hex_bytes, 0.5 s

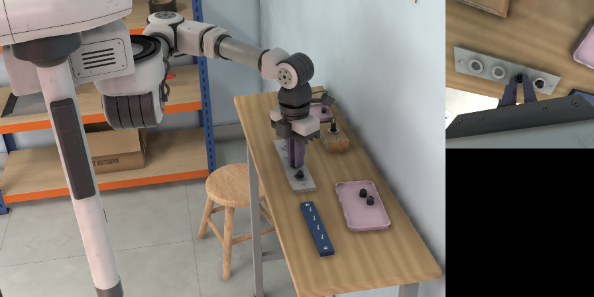R 117 748 1145, 0 100 0, 61 0 -79, 14. Base. Camera 1579, -4 52 85, 100 7 0

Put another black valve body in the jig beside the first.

7FF801805800800800C1D800800800
